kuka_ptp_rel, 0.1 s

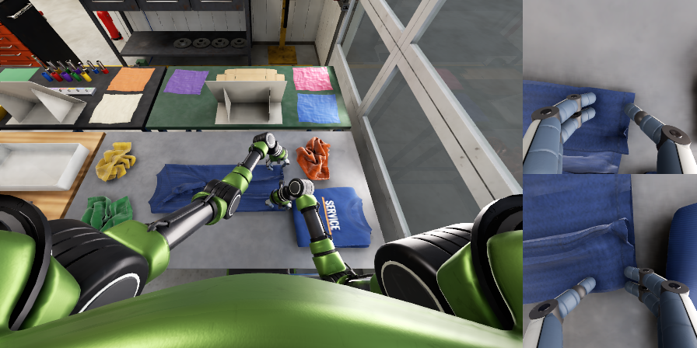R joints -14 -12 105 38 -82 104, 376 -81 820, 0 0 -100, -3 -100 0, 40, tips 0 -29 145, 12 28 146, -12 28 146. L joints -24 33 47 40 -65 104, 597 -85 820, 0 -1 -100, 3 -100 1, 39, tips 0 29 145, 12 -28 146, -12 -28 146. Torso joints 696. Base. Head 0 62. Camera 96 -1 1683, 47 0 -88, 0 -100 0

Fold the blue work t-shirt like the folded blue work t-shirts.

R: PTP_REL {A1 -0.16, A2 0.09, A3 -0.04, A4 -0.03, A5 0.06, A6 0.17}
R: GRIP(34.6)
R: SET_thumb({thumb_x 0.0, thumb_y 5.0, thumb_z -0.1})
R: SET_index({index_x 0.0, index_y -4.0, index_z -0.3})
R: SET_middle({middle_x 0.0, middle_y -5.2, middle_z -0.3})
L: GRIP(36.0)
L: SET_thumb({thumb_x 0.0, thumb_y -4.7, thumb_z -0.1})
L: SET_index({index_x 0.0, index_y 4.3, index_z -0.3})
L: SET_middle({middle_x 0.0, middle_y 3.9, middle_z -0.3})
